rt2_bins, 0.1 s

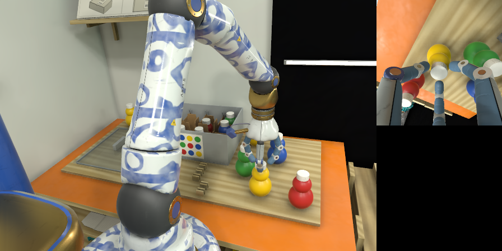R 449 -125 127, 0 1 -100, 100 9 0, 40, tips 0 -28 146, 25 14 146, -24 14 146. Base. Camera -252 -242 617, 80 39 -45, 39 -92 -9

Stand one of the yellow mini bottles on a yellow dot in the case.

0 128 128 126 128 128 128 196 128 130 128 127 127 128 129 127 128 128 128 128
